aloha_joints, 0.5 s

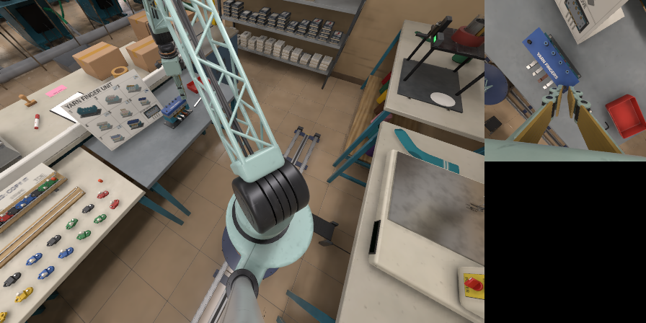R joints 30 53 85 1 42 -75, 807 -437 961, 0 1 -100, 70 -71 -1, 15. Torso joints 240. Base. Camera 14 152 1653, 26 -44 -86, -86 -51 0
[0.515, 0.929, 1.486, 0.010, 0.733, -1.304, 0.08, 0.240, 0.000, 0.000, 0.000]

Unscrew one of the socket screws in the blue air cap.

[0.486, 0.920, 1.506, 0.002, 0.714, -1.269, 0.07, 0.240, 0.000, 0.000, -0.001]
